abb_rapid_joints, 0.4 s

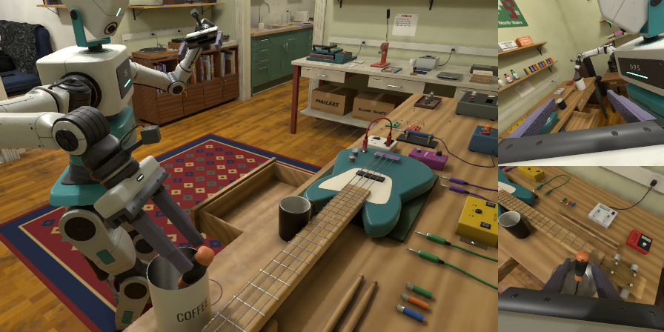R joints 73 114 -69 90 -80 60 -5, 359 -713 300, 55 -18 -81, -31 -95 0, 53. L joints 55 38 -10 103 -53 89 -46, 389 109 501, -14 -97 -21, -95 19 -24, 128. Torso joints 370. Camera 403 -1170 696, 11 88 -46, 99 -13 -1
T_ROB_R: MoveAbsJ [73.2,113.9,-69.0,89.8,-80.4,59.9,-5.3], vmax, fine, tool0;
T_ROB_R: g_MoveTo 53.2;
T_ROB_L: MoveAbsJ [54.5,38.2,-10.2,103.3,-53.0,88.6,-46.4], vmax, fine, tool0;
T_ROB_L: g_MoveTo 128.0;
Set_torso [369.5];

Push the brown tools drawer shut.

T_ROB_R: MoveAbsJ [71.0,111.9,-57.9,99.9,-87.5,70.1,12.4], vmax, fine, tool0;
T_ROB_L: MoveAbsJ [54.5,38.2,-10.2,103.3,-53.0,88.6,-46.5], vmax, fine, tool0;
